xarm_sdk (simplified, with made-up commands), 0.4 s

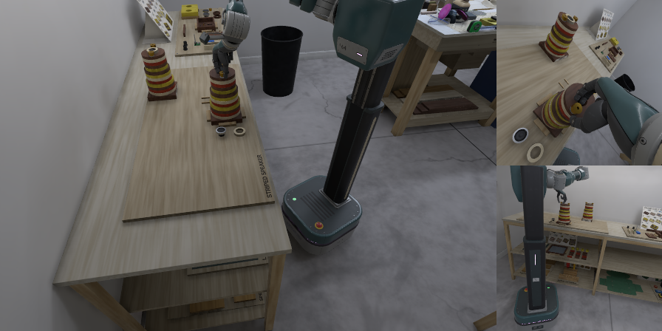R 469 -257 1099, 1 -1 -100, -6 -100 1, 33, tips 15 23 124, 24 71 126, 6 71 125, -10 40 65, -22 40 58. Base. Camera 891 630 1584, -36 -60 -71, -85 52 -1
arm.set_servo_cartesian([468.6, -256.9, 1098.9, 179.3, -0.3, -3.4])
arm.set_gripper_position(292)
arm.move_thumb(14.7, 22.7, 124.3)
arm.move_index(24.1, 70.8, 125.7)
arm.move_middle(6.3, 70.5, 125.4)
arm.move_ring(-9.7, 40.1, 64.7)
arm.move_little(-21.8, 40.3, 58.2)
base.move(0.0, 0.0, 0.0)

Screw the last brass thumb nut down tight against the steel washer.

arm.set_servo_cartesian([468.3, -256.9, 1099.3, 179.4, -0.2, 24.6])
arm.set_gripper_position(286)
arm.move_thumb(14.8, 22.8, 124.3)
arm.move_index(24.1, 69.8, 125.7)
arm.move_middle(6.3, 70.7, 125.9)
arm.move_ring(-9.7, 40.2, 65.8)
arm.move_little(-20.8, 39.1, 59.6)
base.move(-0.2, 0.0, 0.0)
